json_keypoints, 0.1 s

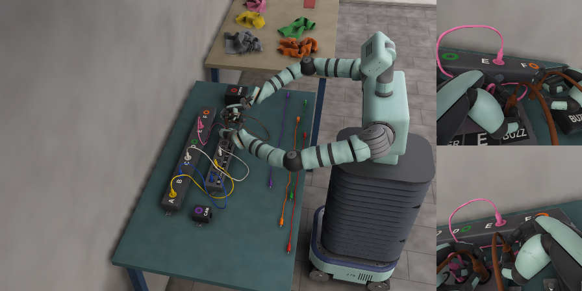R 719 -43 923, 21 83 -51, 97 -26 -2, 3, tips 14 28 90, 17 48 92, 6 38 52. L 701 -8 906, 2 -85 -52, -99 -9 10, 4, tips 15 -26 90, 15 -51 91, 5 -35 64. Base. Camera 310 1481 2275, 21 -69 -69, -97 -24 -5
{"right": {"points": [693.2, -143.5, 984.6, 707.5, -40.5, 923.6, 729.9, -46.5, 923.1], "thumb": [13.5, 27.5, 90.2], "index": [17.1, 48.0, 92.5], "middle": [5.6, 38.5, 52.0]}, "left": {"points": [698.4, 94.1, 968.0, 689.3, -9.3, 906.7, 712.8, -7.3, 904.4], "thumb": [15.5, -26.3, 90.1], "index": [15.5, -50.8, 91.4], "middle": [5.4, -34.6, 64.3]}, "base": [0.0, 0.0, 0.000]}

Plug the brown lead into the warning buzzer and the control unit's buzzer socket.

{"right": {"points": [691.2, -171.5, 1006.4, 704.5, -68.2, 945.8, 723.8, -73.2, 944.9], "thumb": [15.9, 36.2, 86.6], "index": [17.4, 39.0, 87.0], "middle": [5.7, 38.5, 51.9]}, "left": {"points": [698.4, 94.2, 970.1, 682.2, -10.0, 909.9, 719.5, -6.8, 906.1], "thumb": [13.5, -19.3, 91.1], "index": [13.5, -60.8, 90.4], "middle": [4.4, -40.6, 60.2]}, "base": [0.1, 0.0, 0.000]}
